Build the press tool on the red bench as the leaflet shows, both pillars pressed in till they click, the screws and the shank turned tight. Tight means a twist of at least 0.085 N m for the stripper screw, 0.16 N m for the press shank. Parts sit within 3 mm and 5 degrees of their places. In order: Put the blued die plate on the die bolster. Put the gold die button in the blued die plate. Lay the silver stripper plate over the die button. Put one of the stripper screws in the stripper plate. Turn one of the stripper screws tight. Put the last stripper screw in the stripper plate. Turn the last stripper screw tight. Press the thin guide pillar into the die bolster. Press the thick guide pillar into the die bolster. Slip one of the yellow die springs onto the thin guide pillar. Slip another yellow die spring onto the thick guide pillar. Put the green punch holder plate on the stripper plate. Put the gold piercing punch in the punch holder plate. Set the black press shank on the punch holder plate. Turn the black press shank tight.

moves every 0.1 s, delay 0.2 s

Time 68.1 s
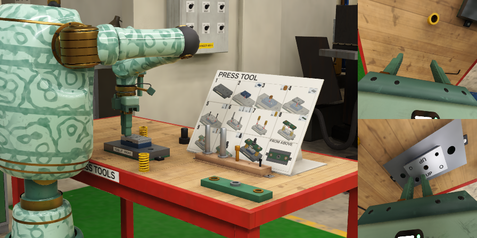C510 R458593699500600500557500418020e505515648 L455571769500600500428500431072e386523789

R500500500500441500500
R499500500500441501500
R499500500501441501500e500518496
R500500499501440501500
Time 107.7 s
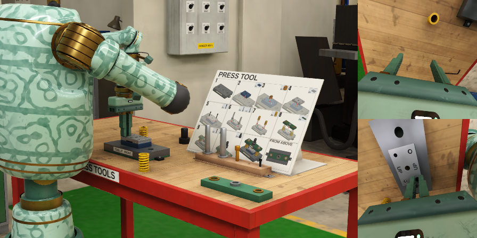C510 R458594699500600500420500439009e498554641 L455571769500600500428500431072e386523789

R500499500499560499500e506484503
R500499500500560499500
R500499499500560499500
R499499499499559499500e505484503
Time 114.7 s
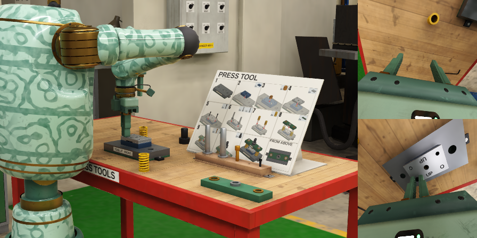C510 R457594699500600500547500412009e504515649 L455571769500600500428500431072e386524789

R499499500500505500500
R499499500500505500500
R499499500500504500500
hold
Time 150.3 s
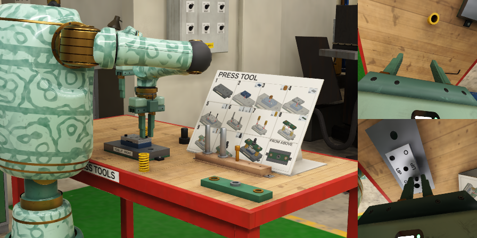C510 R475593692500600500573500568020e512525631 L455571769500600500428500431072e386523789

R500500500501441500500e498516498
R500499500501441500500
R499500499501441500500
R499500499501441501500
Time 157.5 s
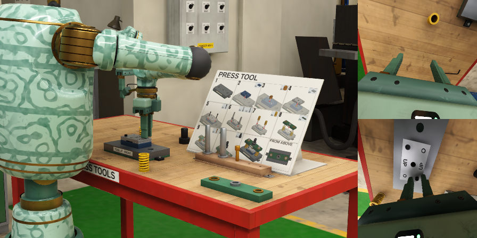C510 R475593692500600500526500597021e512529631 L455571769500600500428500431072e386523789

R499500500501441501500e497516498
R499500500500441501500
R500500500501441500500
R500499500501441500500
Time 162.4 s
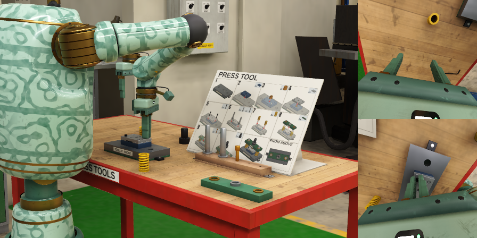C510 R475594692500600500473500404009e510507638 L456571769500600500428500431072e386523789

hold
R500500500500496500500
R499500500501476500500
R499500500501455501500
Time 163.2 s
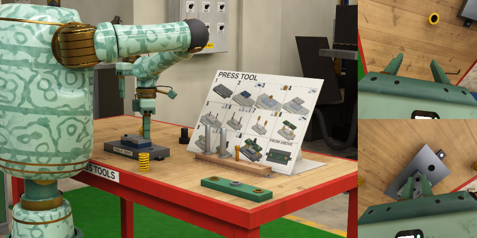C510 R475594693500600500528500404021e511511636 L455571769500600500428500431072e386523789

R500500499501444500500e502516495
R499500499500444500500
R499500500500444501500
R500500500501444501500
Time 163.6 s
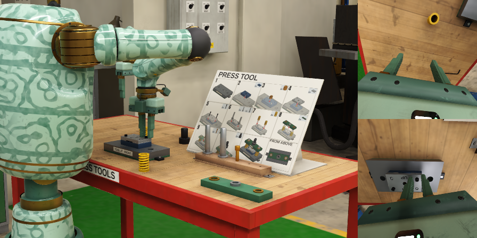C510 R475594692500600500590500457021e512517634 L455571769500600500428500431072e386523789

R500500499501444501500
R500499499501444500500
R500500500501444500500e499516497
R499500500500444500500
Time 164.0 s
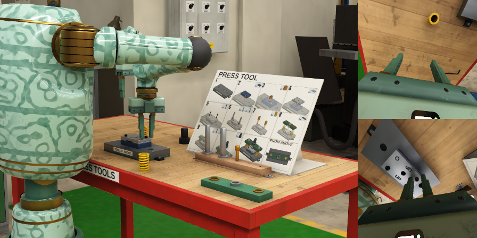C510 R475594692500600500592500539021e513523632 L455571769500600500428500431072e386523789

R499500500500444501500
R499500500501444501500
R500500499501444501500
R500500499501444500500
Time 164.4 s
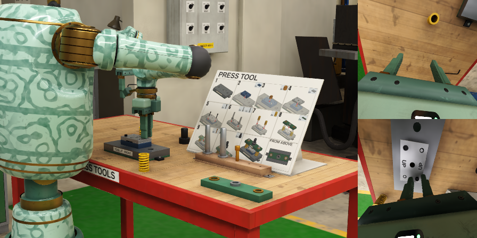C510 R475594692500600500532500595021e512529631 L455571769500600500428500431072e386523789

R500500500501444500500e497516497
R500500500501444501500
R500499500501444501500
R500499500501444500500
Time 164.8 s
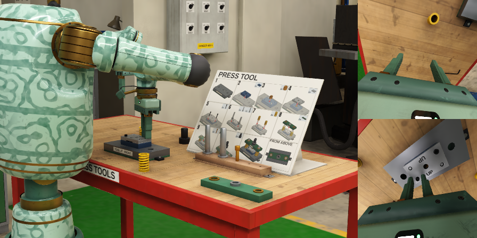C510 R475594692500600500450500587021e511535630 L455571769500600500428500431072e386523789

R499500500501444500500
R499500499501449501500
R500500499500468501500e497510498
R500500500500488500500
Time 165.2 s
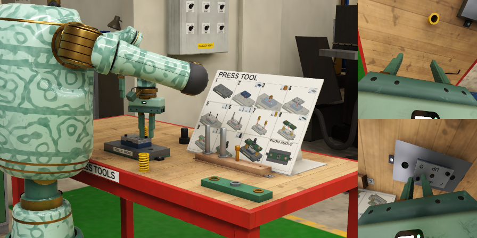C510 R475594692500600500402500521021e510540629 L455571769500600500428500431072e386523789

hold
hold
R500500499500501500480
hold
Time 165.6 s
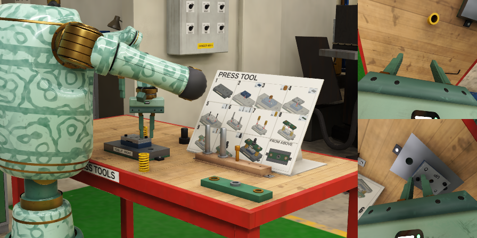C510 R475594692500600500400500491021e509543628 L455571769500600500428500431072e386523789

hold
hold
R501500500500504499500
R501500500500523499500
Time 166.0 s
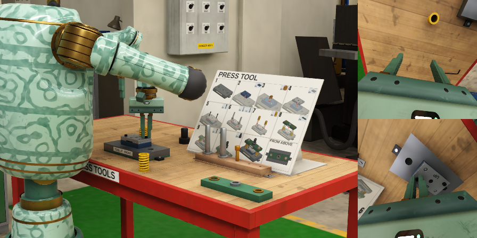C510 R475594692499600500400499492009e509543628 L455571769500600500428500431072e386523789

R501500500499544499500
R501500499499555499500
R501499499499557499500e504488501
R500499499499556499500
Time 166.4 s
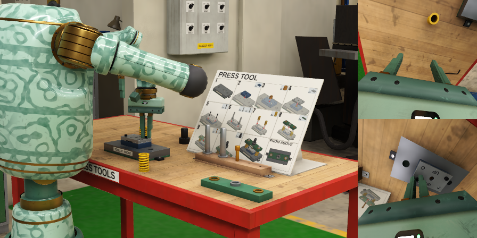C510 R475594692500600500403500524009e510540629 L455571769500600500428500431072e386523789

R500500499499556499500
R500500499499556499500
R500500499499556499500
R501500499499556499500e502488502
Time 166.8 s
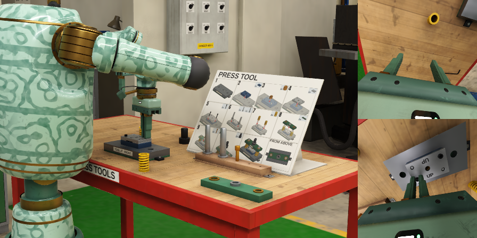C510 R475594692499600500453500588009e511535630 L455571769500600500428500431072e386523789

R500500499499556499500
R500500499499556499500
R500500500499556499500
R500499500499555500500e500489503
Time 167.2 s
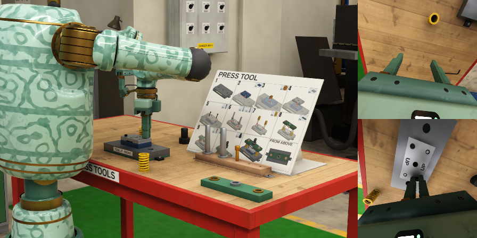C510 R475594692500600501535500594009e512529631 L455571769500600500428500431072e386523789

R500500500499556500500
R500500500500556499500
R500500500500556499500
R500500500499555500500
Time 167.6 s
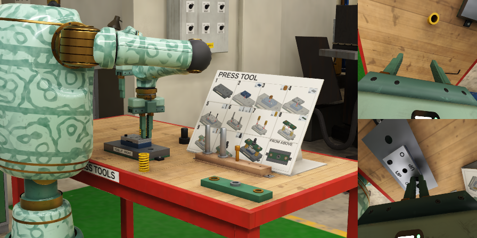C510 R475594692500600500593500537009e512523632 L455571769500600500428500431072e386523789

R500499500499555500500
R500500500499556499500e499488504
R500500499499556499500
R500499499500555499500
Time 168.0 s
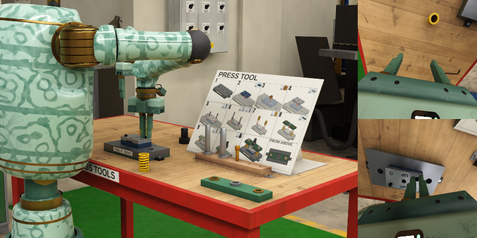C510 R475594692500600500590500457009e512517634 L455571769500600500428500431072e386523789

R501499500500555499500
R501499500499556499500
R500499499499552499500e496488506
R500499499500532499500
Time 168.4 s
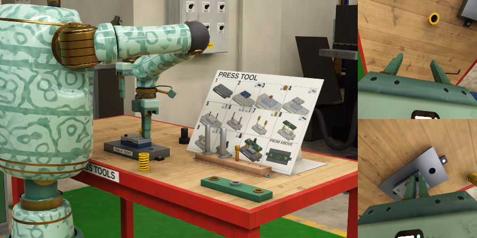C510 R475594692500600500529500404009e511511636 L455571769500600500428500431072e386523789

R499499500500512500500
hold
hold
R499499500500500500511
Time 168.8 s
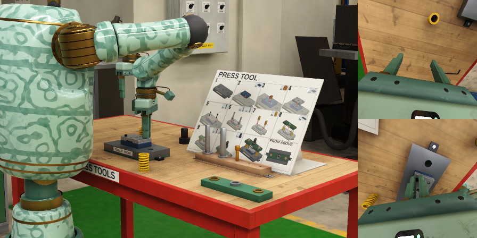C510 R475594692500600500479500402009e510507637 L455571769500600500428500431072e386523789

hold
hold
hold
R500500499500496500500
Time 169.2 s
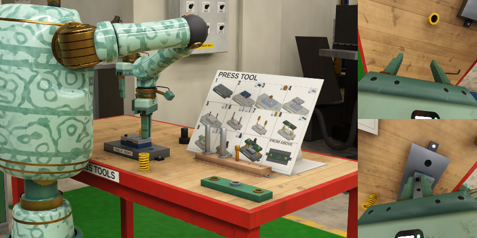C510 R475594692500600500478500402020e510507638 L455571769500600500428500431072e386523789

R500500499500476500500
R500500500500455501500
R500500500501446501500
R500500500501445501500
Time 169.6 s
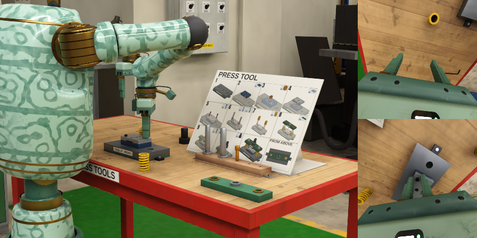C510 R475594692500600500503500400020e510508637 L455571769500600500428500431072e386523789

R500500499501444500500
R499500499501443500500
R499500500500443501500e502517495
R500500500500444501500
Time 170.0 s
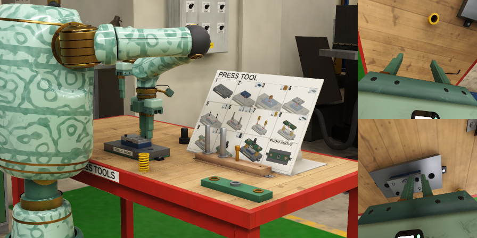C510 R475594692500600500576500435020e512514635 L455571769500600500428500431072e386523789

R500500500501445501500
R500500499501444500500
R499500499501444500500
R499500500500444501500
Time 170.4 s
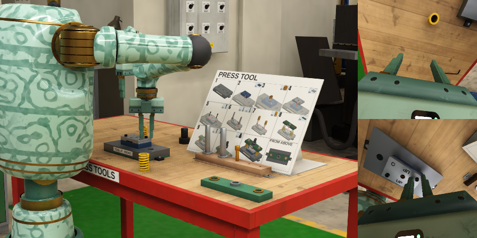C510 R475594692500600500599500514020e512521633 L455571769500600500428500431072e386523789

R500499500500444501500
R500500500501444500500
R500500500501444500500e499517496
R499500500501444501500
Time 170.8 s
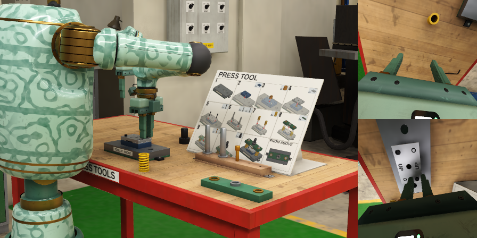C510 R475594692500600500555500583020e512526631 L455571769500600500428500431072e386523789

R499500499501444501500
R500500499501448500500
R500500500500467500500
R500500500500488500500
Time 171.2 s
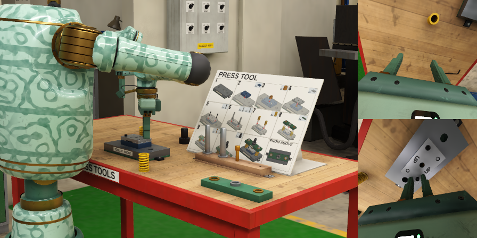C510 R475594692500600500475500597020e512533630 L455571769500600500428500431072e386523789

hold
hold
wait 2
R500500499500500500480
hold
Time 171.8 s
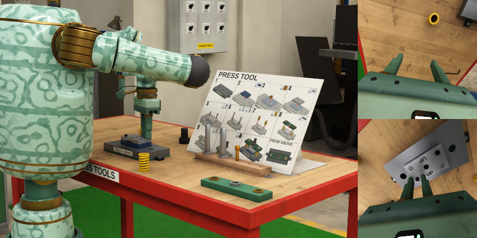C510 R475594692500600500456500590020e511534630 L455571769500600500428500431072e386523789

R500500499
hold
R500500499500513500500
R500499499499536500500
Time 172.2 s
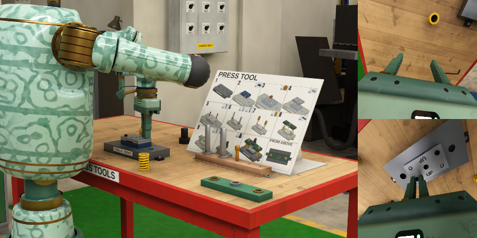C510 R475594692500600500456500590009e511534630 L455571769500600500428500431072e386523789

R500499499499552499500
R500499499499557499500e501487503
R500499499499558499500
R500499499499558499500
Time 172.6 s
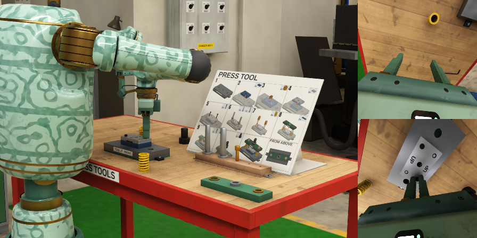C510 R475594692500600501511499599009e512531630 L455571769500600500428500431072e386523789

R499499500499557499500
R499499500499557500500e500488504
R500499500499557500500
R500499499499557499500
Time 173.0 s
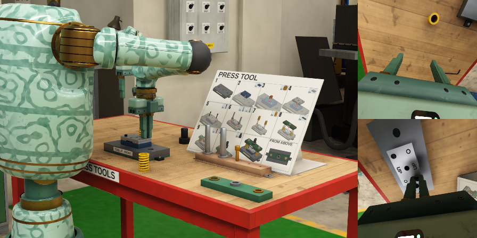C510 R475594692500600500582500557009e512525632 L455571769500600500428500431072e386523789

R500499500500557499500
R500499500500558499500
R500499500499558499500e499487504
R500499500499558499500
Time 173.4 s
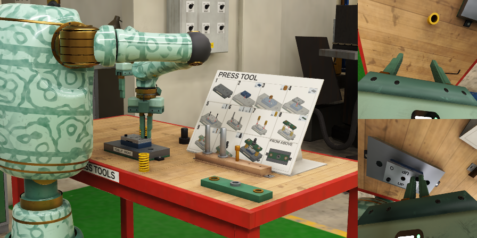C510 R475594692500600500597500475009e512519633 L455571769500600500428500431072e386523789

R500499500500557499500
R500498499500557499500
R500498499499557499500
R500498499499557499500e496486506
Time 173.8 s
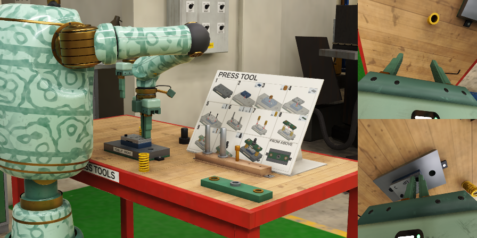C510 R475594692500600500544500410009e511513636 L455571769500600500428500431072e386523789

R500498499500545499500
R500499499500522500500
hold
hold
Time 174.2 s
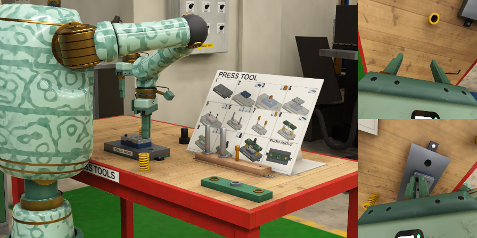C510 R475594692500600500474500403009e510507638 L455571769500600500428500431072e386523789

R500499499500500500512
hold
hold
R499499500
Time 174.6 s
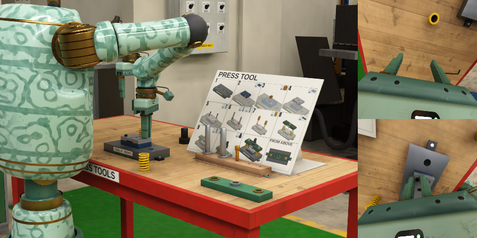C510 R475594692500600500473500404021e510507637 L455571769500600500428500431072e386523789

R499499500500495500500
R500500500500475500500
R500500500500453500500
R500500500501443501500
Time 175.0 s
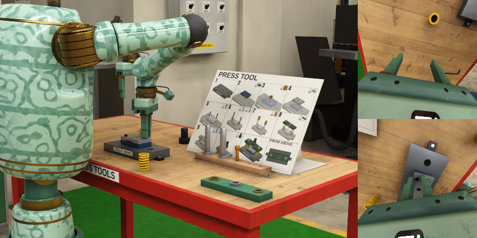C510 R475593692500600500480500402021e510507637 L455571769500600500428500431072e386523789

R500500500501441501500
R500500499501440500500
R500500500501440500500e502517495
R500500500500441501500
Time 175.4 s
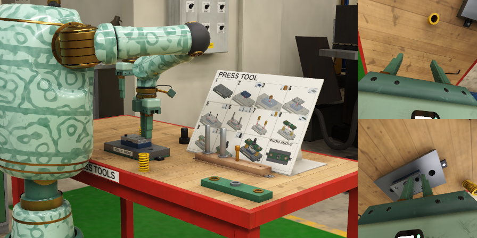C510 R475593692500600500560500420021e511512635 L455571769500600500428500431072e386523789

R499500500500441501500
R499500500501441501500
R499500500501441500500
R500500499501441500500
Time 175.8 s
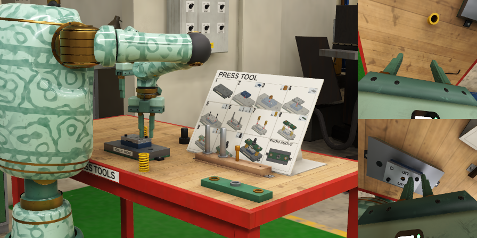C510 R475593693500600500600500497021e512519633 L455571769500600500428500431072e386523789

R500500499501441501500e500517495
R500500500501440501500
R500500500501440500500
R499499500501441500500
